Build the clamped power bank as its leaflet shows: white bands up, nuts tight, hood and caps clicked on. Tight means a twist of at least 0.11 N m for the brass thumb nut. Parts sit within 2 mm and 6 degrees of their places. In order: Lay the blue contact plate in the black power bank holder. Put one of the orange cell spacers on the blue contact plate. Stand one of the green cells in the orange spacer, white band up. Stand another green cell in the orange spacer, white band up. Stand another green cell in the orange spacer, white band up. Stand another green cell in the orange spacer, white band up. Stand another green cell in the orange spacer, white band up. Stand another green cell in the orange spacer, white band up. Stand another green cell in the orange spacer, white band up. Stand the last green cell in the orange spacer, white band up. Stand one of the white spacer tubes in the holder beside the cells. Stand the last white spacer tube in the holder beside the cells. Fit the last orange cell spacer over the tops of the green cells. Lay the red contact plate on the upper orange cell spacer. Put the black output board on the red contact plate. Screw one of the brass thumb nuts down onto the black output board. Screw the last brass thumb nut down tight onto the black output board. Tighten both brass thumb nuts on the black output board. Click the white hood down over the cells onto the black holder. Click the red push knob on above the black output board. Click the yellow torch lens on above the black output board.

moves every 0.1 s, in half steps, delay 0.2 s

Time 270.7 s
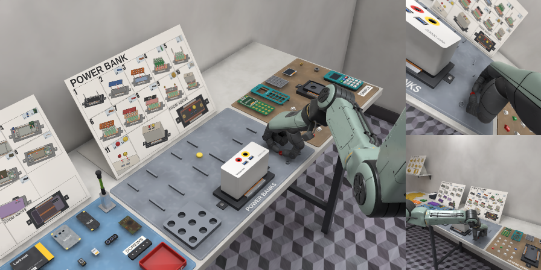C538 R552704487500600500425500566000t522541628i524568630m508552586r486548577e580634385

R498464500t501507497i501493497m500500496r500501497
R494446496m500500496r500501497
R483430483
R470422470t501509496i502492496m500500497r500501497
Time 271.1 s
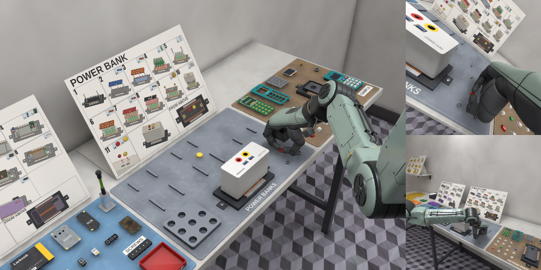C538 R551698487500600500425500566000t522541629i524568631m508553582r486549573e580634384

R452432453m500501497
R439446443
R435454436m500501497r500501498
R433456436
